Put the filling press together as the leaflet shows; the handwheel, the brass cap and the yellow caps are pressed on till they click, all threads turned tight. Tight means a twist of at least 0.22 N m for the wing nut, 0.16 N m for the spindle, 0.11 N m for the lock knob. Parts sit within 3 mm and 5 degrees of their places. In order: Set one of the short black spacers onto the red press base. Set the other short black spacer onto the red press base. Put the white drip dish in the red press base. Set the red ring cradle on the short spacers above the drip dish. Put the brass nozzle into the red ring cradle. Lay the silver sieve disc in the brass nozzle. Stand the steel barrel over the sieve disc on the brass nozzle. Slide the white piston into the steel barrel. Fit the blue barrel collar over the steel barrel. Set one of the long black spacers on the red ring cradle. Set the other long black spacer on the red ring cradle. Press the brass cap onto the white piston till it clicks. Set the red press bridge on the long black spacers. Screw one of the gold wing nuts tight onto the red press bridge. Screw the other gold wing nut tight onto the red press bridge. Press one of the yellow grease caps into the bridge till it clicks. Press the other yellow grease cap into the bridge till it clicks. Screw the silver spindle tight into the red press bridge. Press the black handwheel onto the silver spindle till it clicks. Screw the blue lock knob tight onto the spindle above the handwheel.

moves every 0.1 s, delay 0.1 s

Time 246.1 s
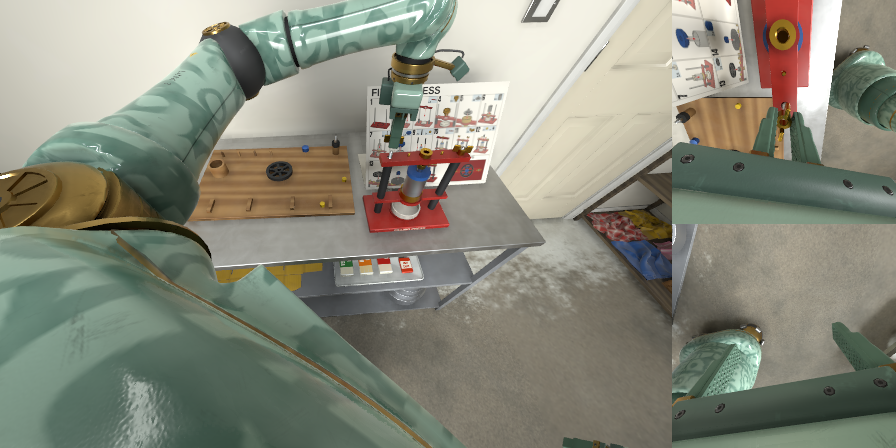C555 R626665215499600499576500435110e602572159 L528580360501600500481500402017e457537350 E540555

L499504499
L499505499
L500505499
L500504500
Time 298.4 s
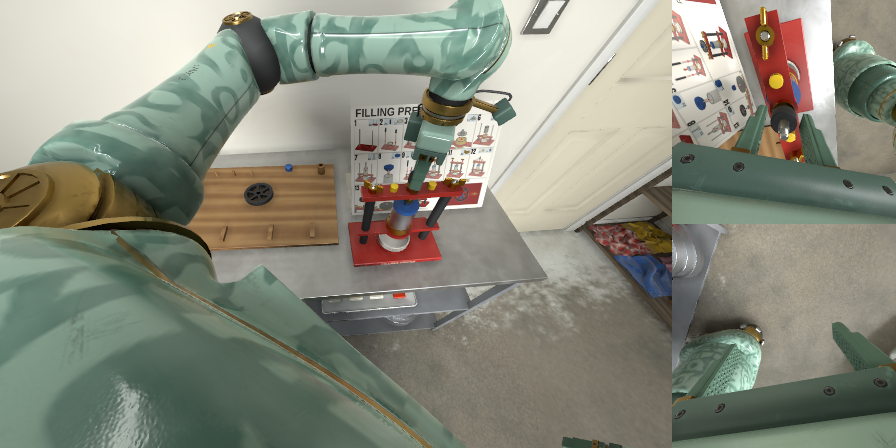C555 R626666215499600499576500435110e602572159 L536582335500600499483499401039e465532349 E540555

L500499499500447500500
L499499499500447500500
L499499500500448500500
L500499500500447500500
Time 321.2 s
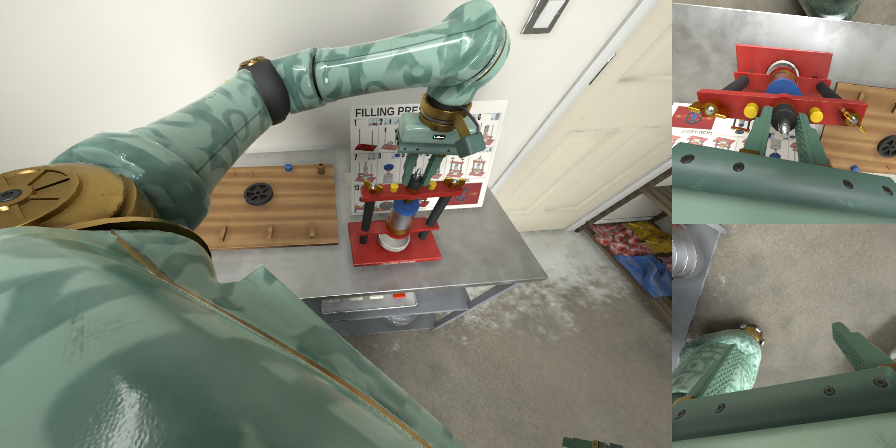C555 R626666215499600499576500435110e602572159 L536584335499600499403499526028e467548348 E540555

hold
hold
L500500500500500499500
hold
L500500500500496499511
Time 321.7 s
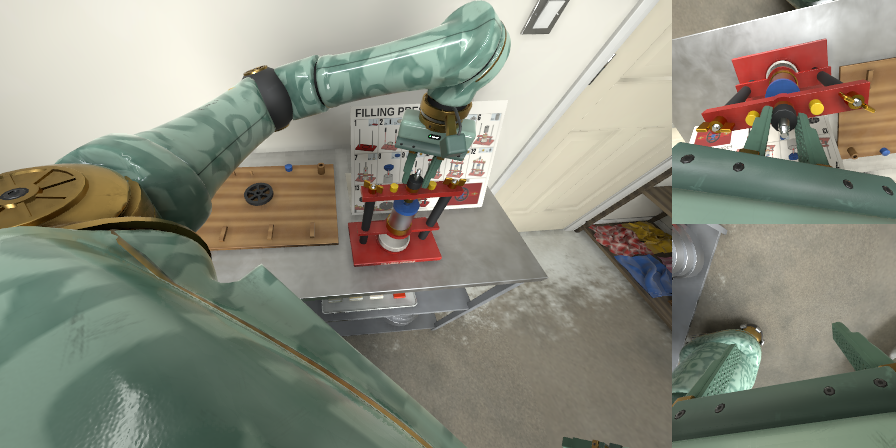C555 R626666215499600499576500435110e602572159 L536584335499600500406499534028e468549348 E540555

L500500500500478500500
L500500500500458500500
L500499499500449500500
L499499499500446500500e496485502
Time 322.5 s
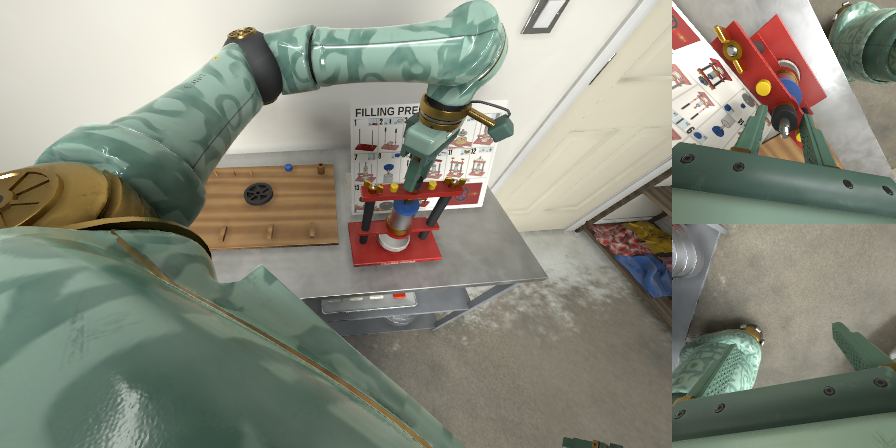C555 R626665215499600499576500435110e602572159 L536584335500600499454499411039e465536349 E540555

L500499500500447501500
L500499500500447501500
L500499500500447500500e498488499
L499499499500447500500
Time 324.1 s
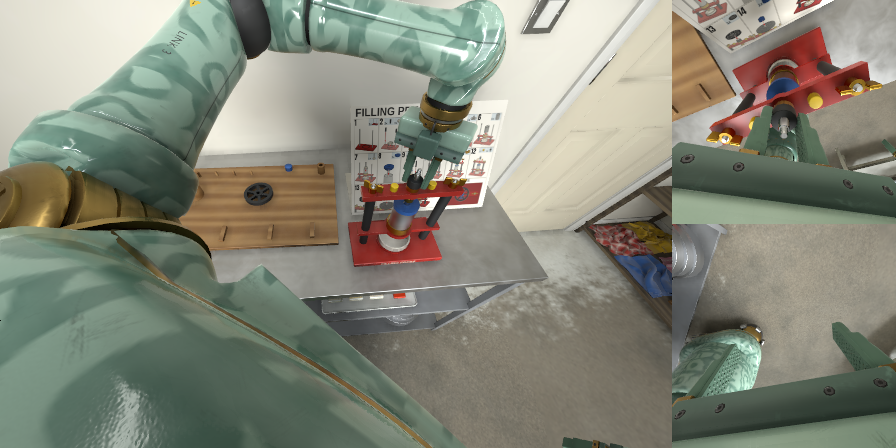C555 R626665215499600499576500435110e602572159 L536584335499600500563500423028e465523348 E540555

L500500500499555499500
L501500499500553499500
L501500499499554499500
L500500500499553499500
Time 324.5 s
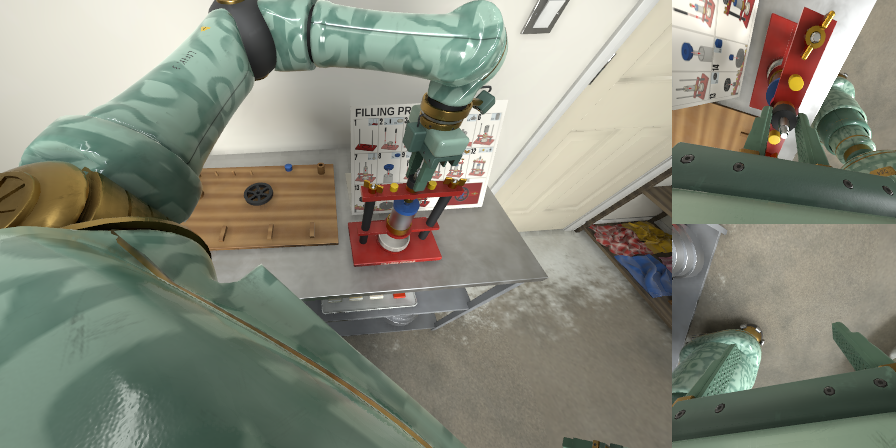C555 R626665215499600499576500435110e602572159 L536584334499600500498500400028e465530349 E540555

L500500500499554498500
L500500500499553498500e500522501
L500501500499553499500
L500501500500553499500
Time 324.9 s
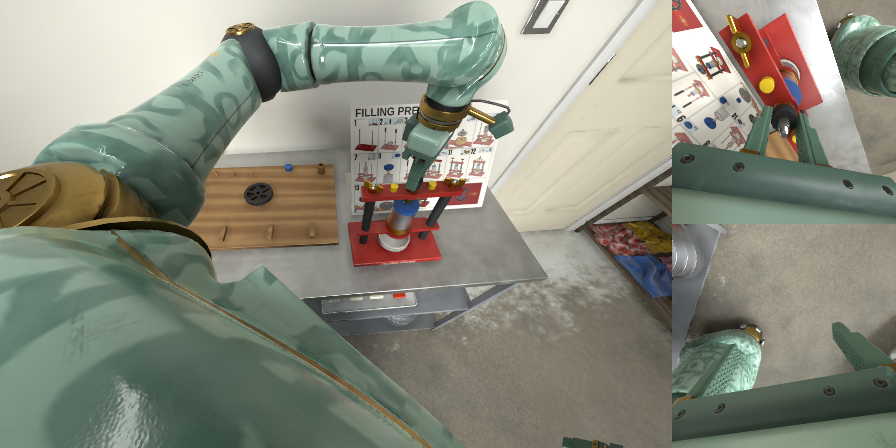C555 R626666215499600499576500435110e602572159 L536584335500600499426499433028e466539349 E540555

L500501500500554499500
L500501500500552499500
L500501500500539500500e504517498
L500501499500525500500
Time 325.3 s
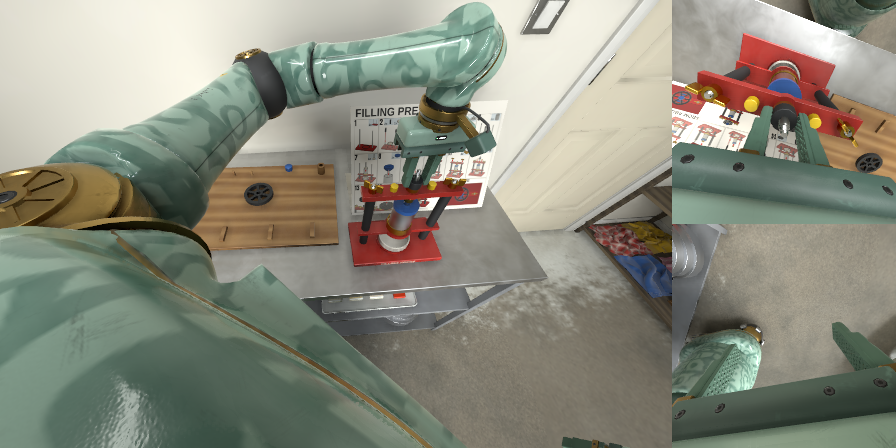C555 R626666215499600499576500435110e602572159 L536584335499600499400499501029e467546349 E540555

L500501499500515500500
L500501499500509500500
L500501500500507500500
L500501500500507500500
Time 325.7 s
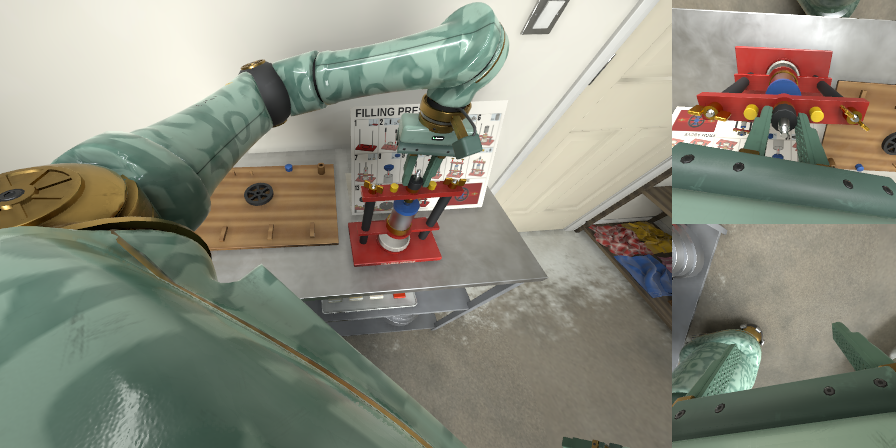C555 R626666215499600499576500435110e602572159 L536584335500600499401500515029e467547348 E540555

L500501500500506500500
L500500499500506500500
L500500499500507500500
L500500499500507500500
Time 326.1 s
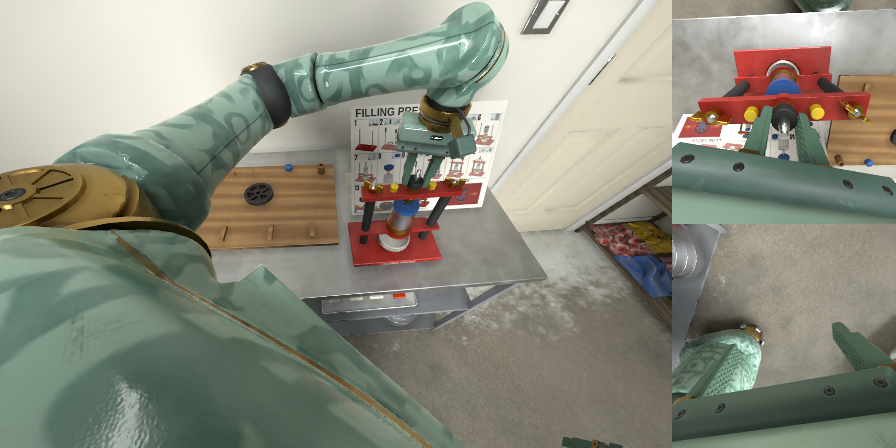C555 R626666215499600499576500435110e602572159 L536584335499600499403500523029e467548348 E540555

L500500499500507500500
L500500500500507499500
L500501500500507499500
L500500500500507500500
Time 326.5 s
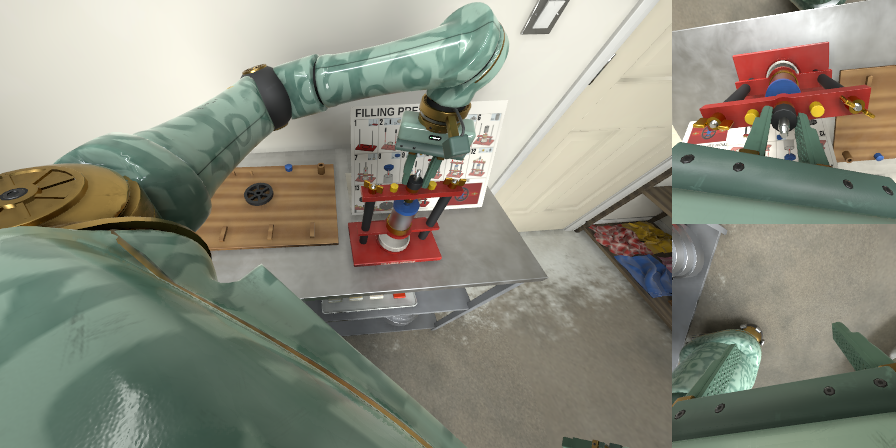C555 R626666215499600499576500435110e602572159 L536584335500600499405500531029e467549348 E540555

hold
hold
hold
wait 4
L500500499500501500511
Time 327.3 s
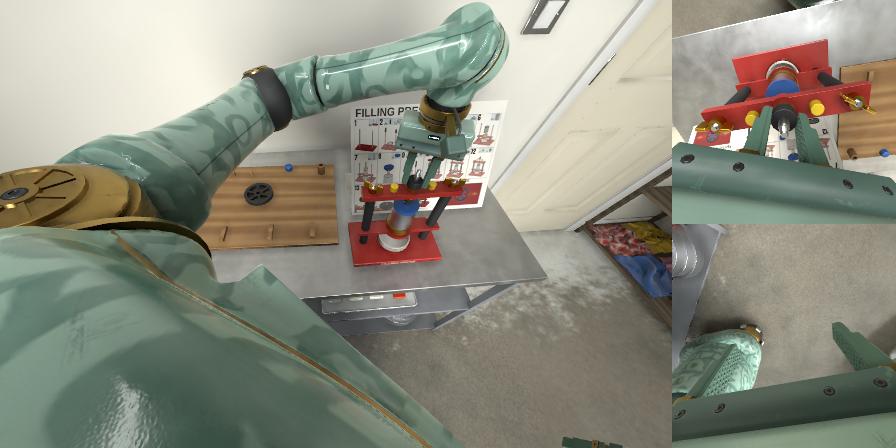C555 R626666215499600499576500435110e602572159 L536584335500600499406500533028e468549348 E540555

hold
hold
hold
L499500500
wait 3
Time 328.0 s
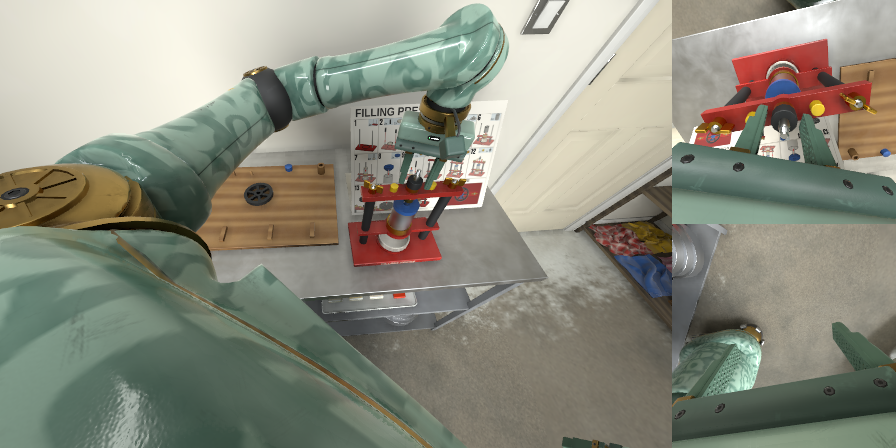C555 R626666215499600499576500435110e602572159 L536585335499600499406500534039e468549348 E540555

L500489500
L501480502
L504482513501496500500
L507488526501492500500
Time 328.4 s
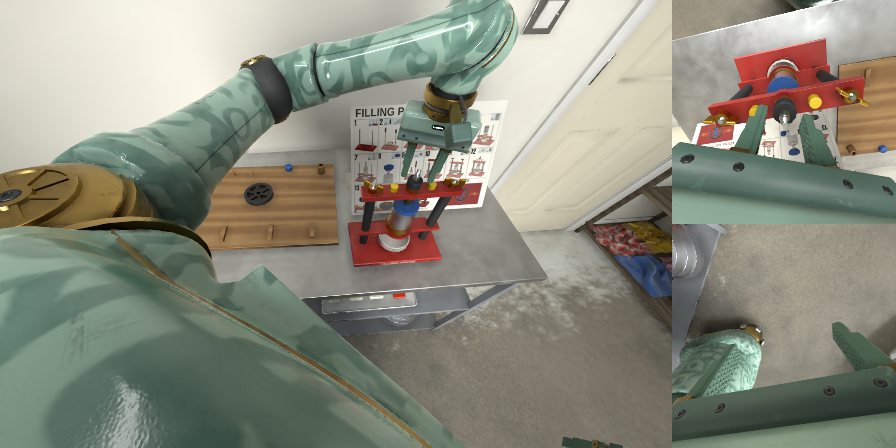C555 R626666215499600499576500435110e602572159 L537579337499600500405499532039e468544348 E540555

L502496534500488500500
L493503537500485500540
L477510532500484500540
L463516523500484499540
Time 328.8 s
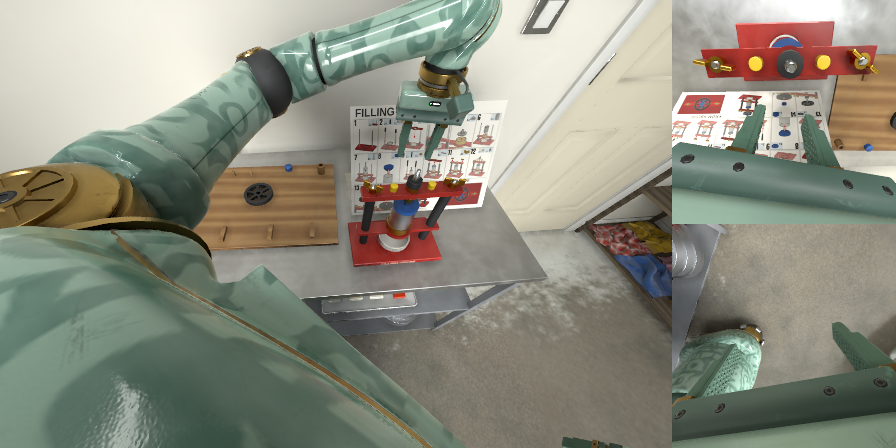C555 R626666215499600499576500435110e602572159 L534580352499600499401499511075e464544349 E540555

L455519517501484500533e455516504
L453520513501485500500e454515501
L453521512500486500500
L453521511500486500500
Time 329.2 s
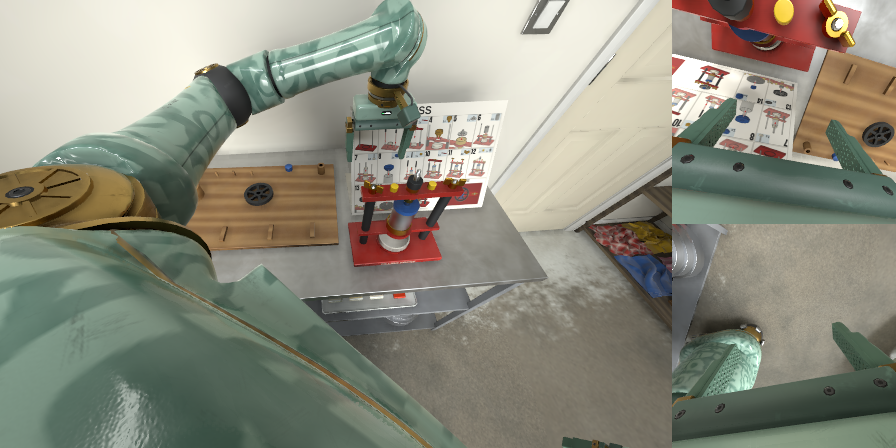C555 R626666215499600499576500435110e602572159 L511590359500600500401500485108e443550350 E540555

L453521511500486501500
L454520511500486501500
L453521512500486501500
L452521512500486500500
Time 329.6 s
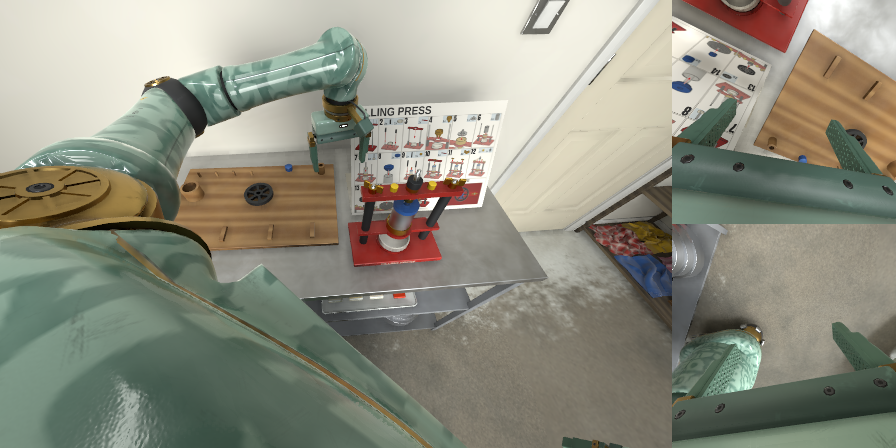C555 R626666215499600499576500435110e602572159 L493598364500600500406500467108e424553346 E540555

L453520512500486500500
L453520512500486500500
L453520512500486500500
L453520511500486501500
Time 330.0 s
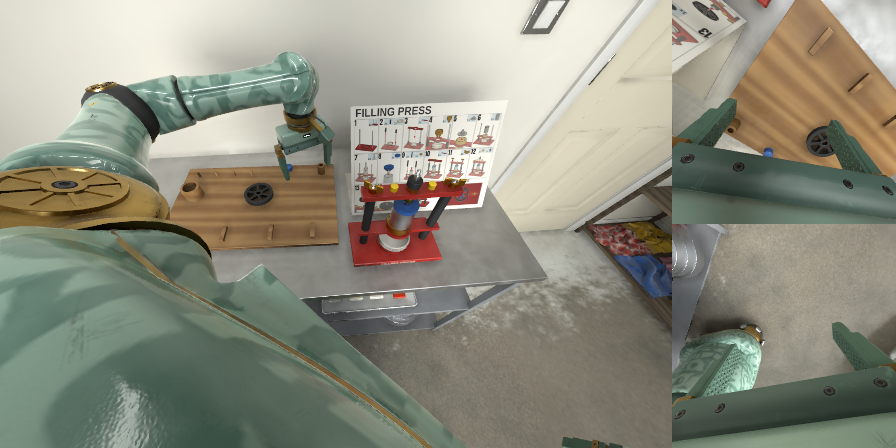C555 R626666215499600499576500435110e602572159 L470609370500600500417500445108e407550338 E540555

L454520512500486501500
L453521512500485500500
L452521512500485500500
L454520512501486500500
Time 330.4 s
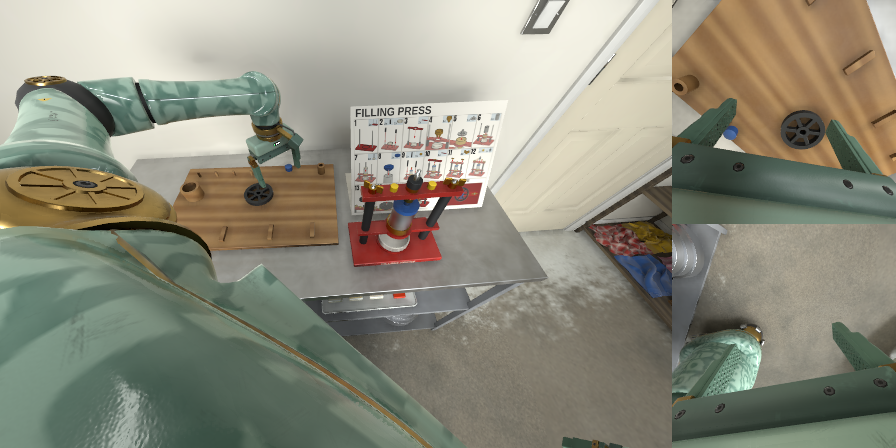C555 R626666215499600499576500435110e602572159 L452617375500600499429499430108e397545331 E540555

L457522511501486500500
L461523510500487500500
L474521506500491500500
L488517503501495501500
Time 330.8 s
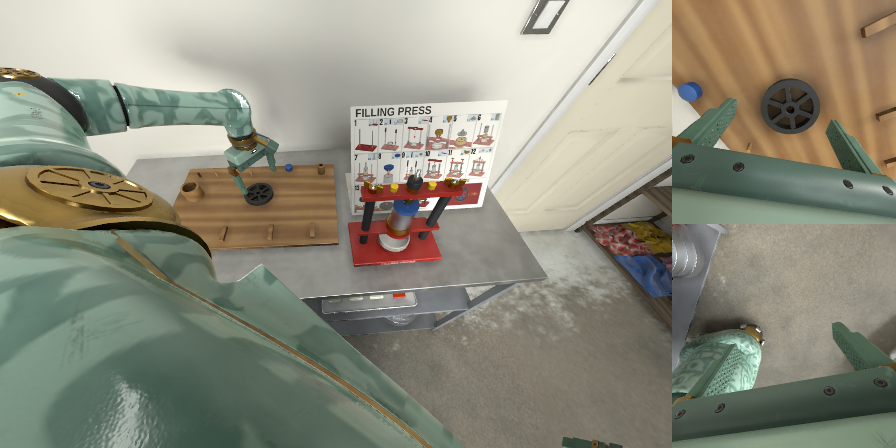C555 R626666215499600499576500435110e603572159 L435628380500600500444500417108e394542328 E540555

L496510500
L499503500500499500500
hold
hold
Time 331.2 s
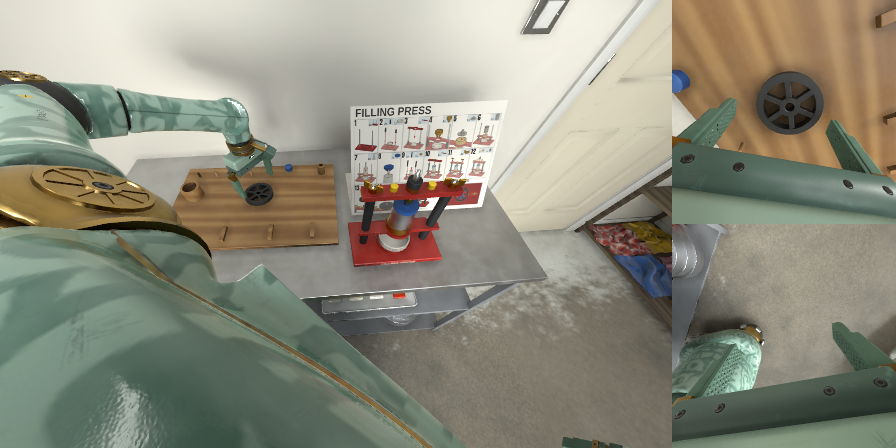C555 R626666215499600499576500435110e602572159 L435630380500600500445500416108e394543329 E540555

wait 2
L501499500
hold
L501499499
hold
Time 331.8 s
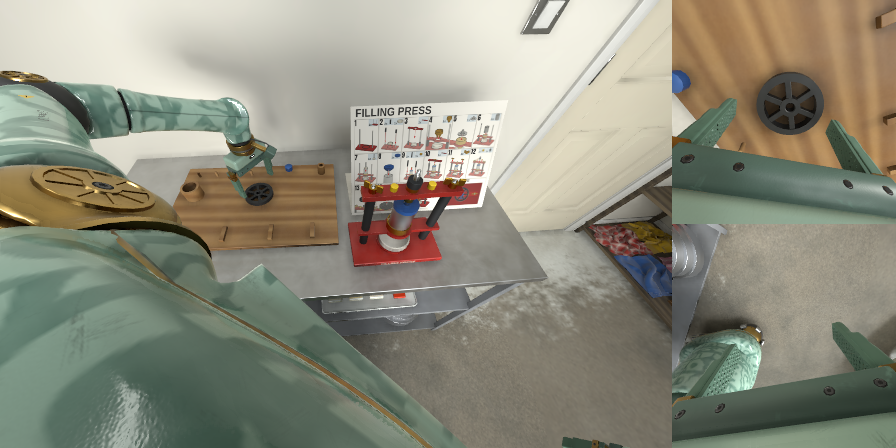C555 R626666215499600499576500435110e602572159 L435630380500600500445500417108e394543329 E540555

hold
hold
L498507498
L496514495
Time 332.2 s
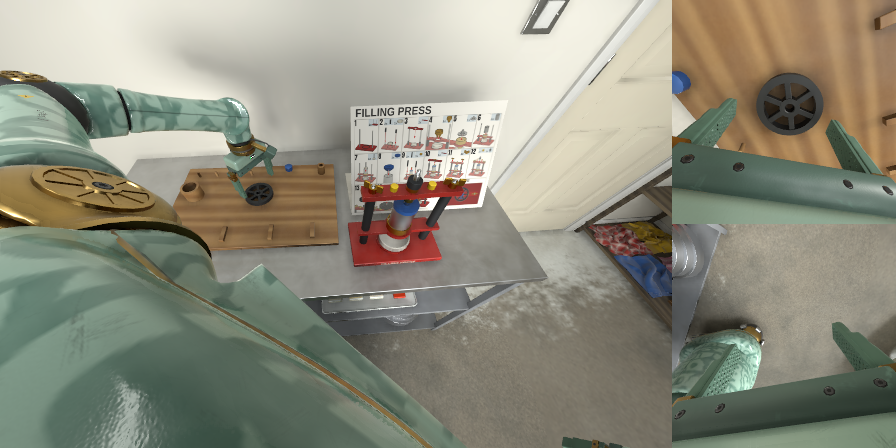C555 R626666215499600499576500435110e602572159 L435632379500600500445500417108e394544329 E540555

L497518495
L498518497
L499515499
L500510500
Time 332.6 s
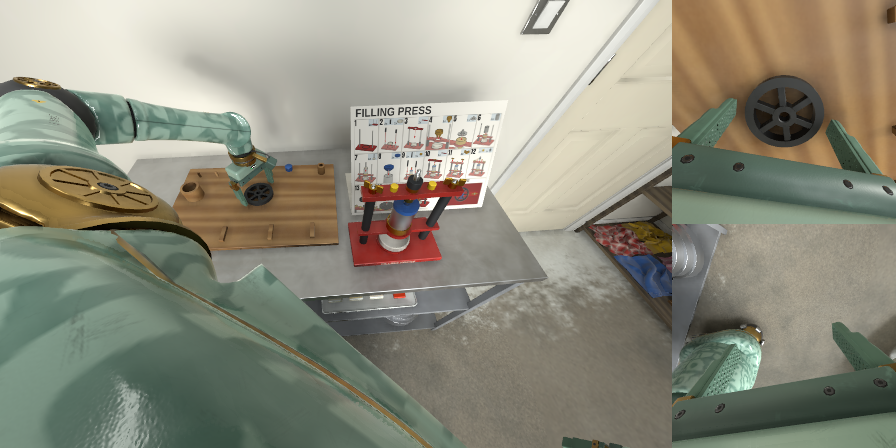C555 R626666215499600499576500435110e602572159 L434638378500600500445499417108e395546329 E540555

L500505500501499500500
hold
hold
hold
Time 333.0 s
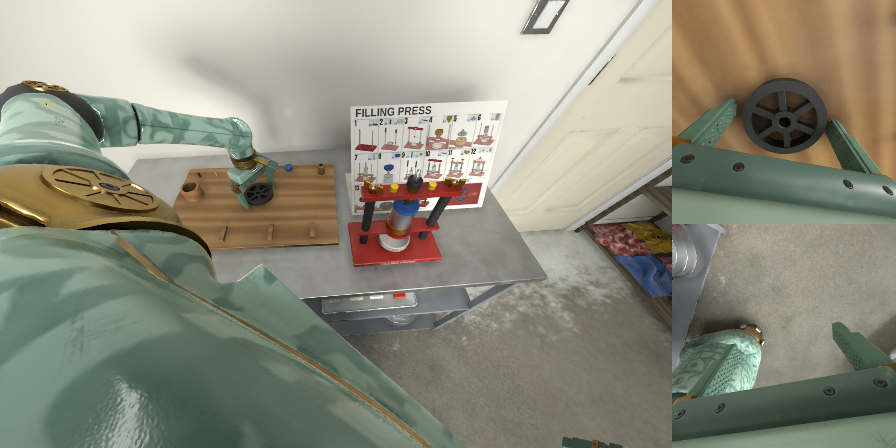C555 R626666215499600499576500435110e602572159 L434640378500600500446500416108e395547330 E540555

L499499500500500500470
hold
hold
hold
hold
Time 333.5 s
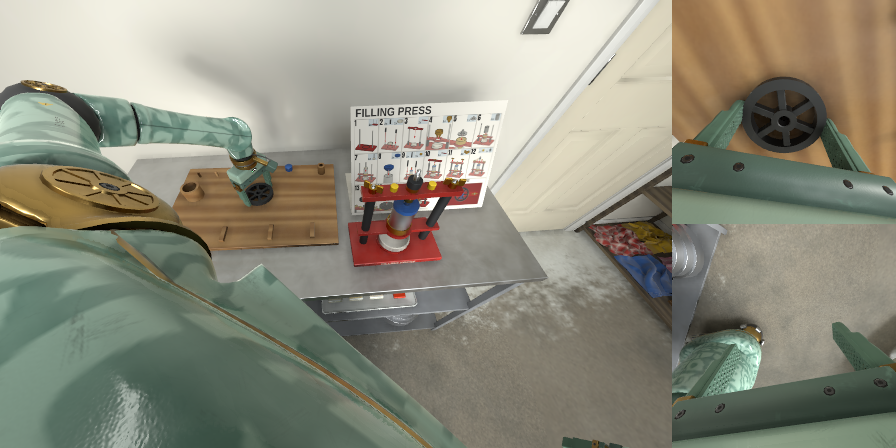C555 R626666215499600499576500435110e602572159 L434639378500600500446500416089e395546329 E540555

hold
L502489499
L506479497500501500500
L517472494
L529469490499501500500
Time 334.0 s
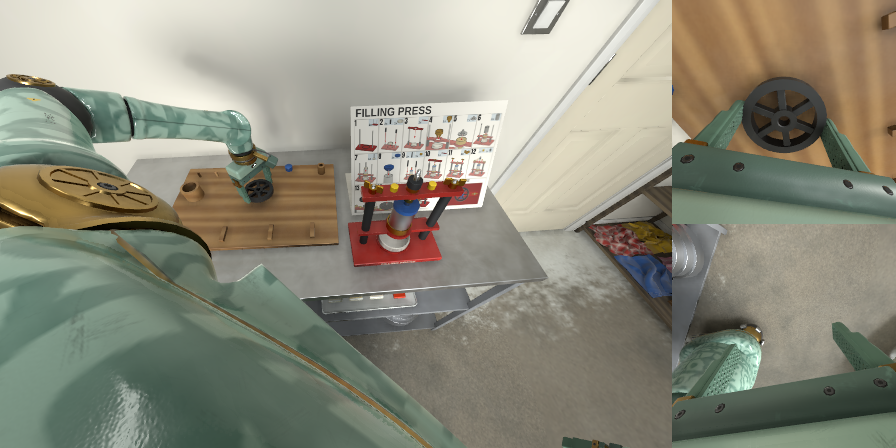C555 R626666215499600499576500435110e603572159 L438632377500600501445500417089e394544329 E540555

L536468487499502500500
L540468485
L541469485500501499500
L542470485500502499500
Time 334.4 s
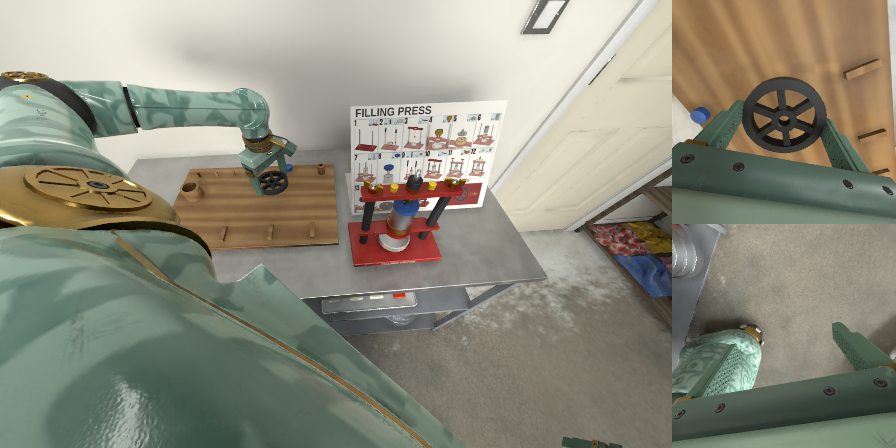C555 R626666215499600499576500435110e602572159 L454618371500600501443500418089e396545331 E540555

L542470485499502500500
L542470486499502500500
L541470486
L541470485500501500500e528505518
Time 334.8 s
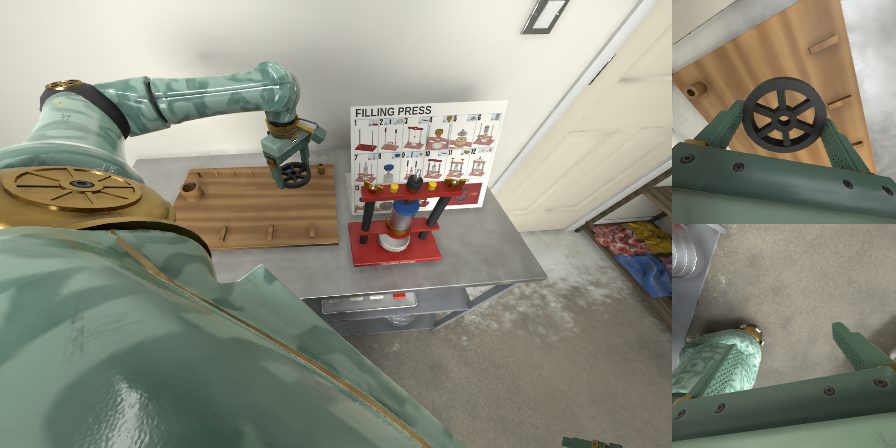C555 R626666215499600499576500435110e602572159 L475603363500600500441500419089e405550337 E540555

L541470485500502500500
L541469485
L541470485499501500500
L541470485499502500500
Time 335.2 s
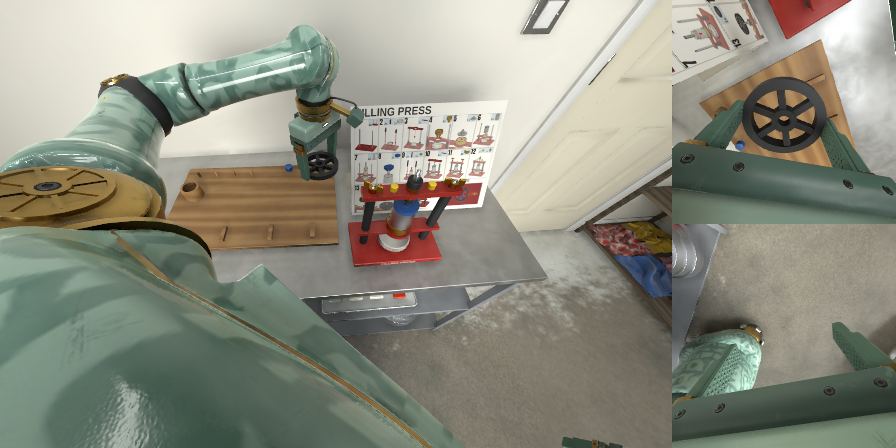C555 R626666215499600499576500435110e602572159 L491591357500600500439500421089e421549345 E540555

L541469486
L541469485500501499500
L542470485500502499500
L542471484
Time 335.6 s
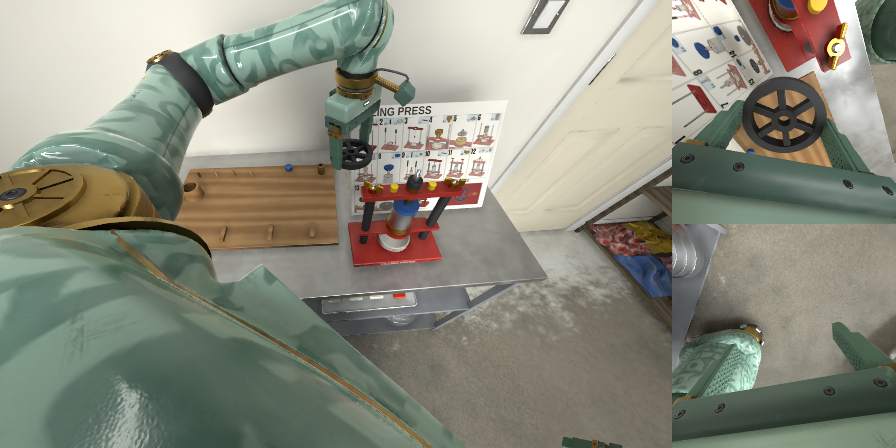C555 R626666215499600499576500435110e602572159 L512576350500600500437500422089e439542350 E540555

L542474482500501500500
L542479478500502500500
L541489474
L537498473500501499500
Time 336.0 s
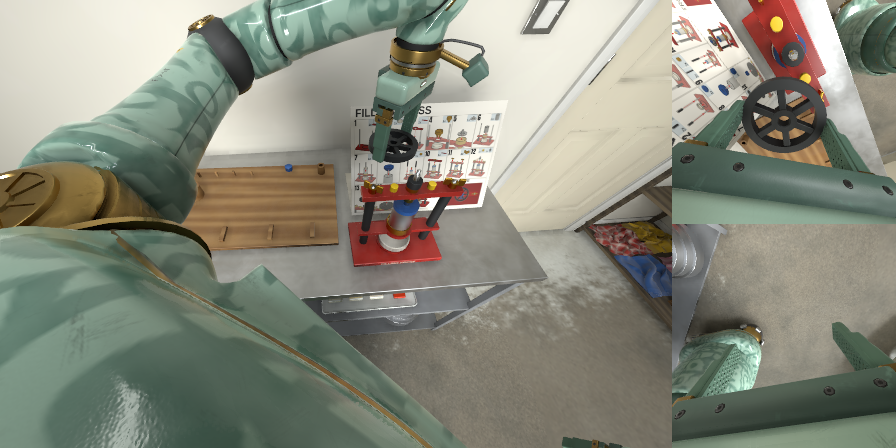C555 R626666215499600499576500435110e602572159 L528569341499600500435499424089e459534350 E540555

L527503479500501499500e527505496
L517504486500501499500
L507503493
hold
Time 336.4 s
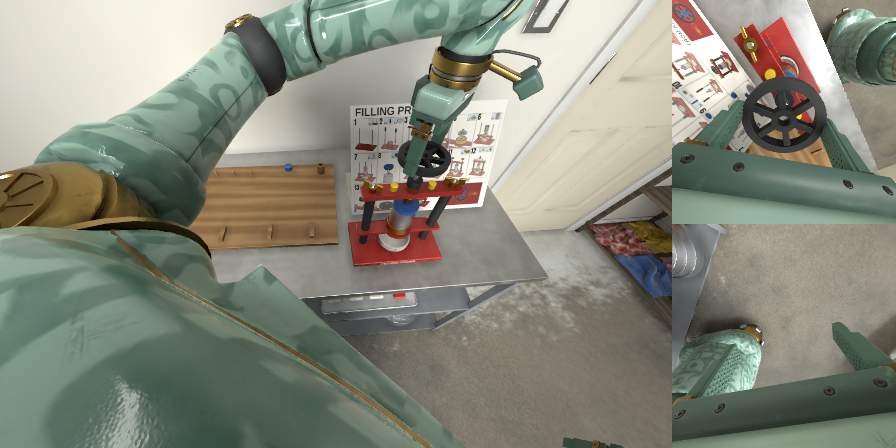C555 R626665215499600499576500435110e602572159 L536570334500600500435500424089e468534348 E540555

L499500499
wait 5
L499500500
hold
L499499500
